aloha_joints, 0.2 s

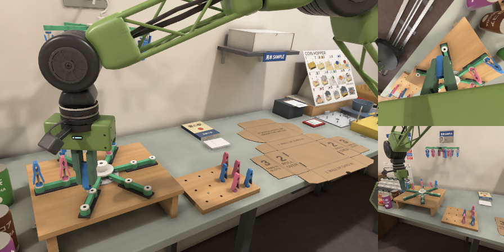R joints -17 46 69 0 65 -80, 979 282 165, -1 -1 -100, 99 13 -1, 12. Torso joints 553. Base. Camera 752 712 497, 8 -92 -40, -99 -11 7
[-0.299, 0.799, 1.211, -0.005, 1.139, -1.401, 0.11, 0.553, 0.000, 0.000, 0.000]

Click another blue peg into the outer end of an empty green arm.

[-0.301, 0.818, 1.203, -0.003, 1.119, -1.425, 0.00, 0.553, 0.000, 0.000, 0.000]
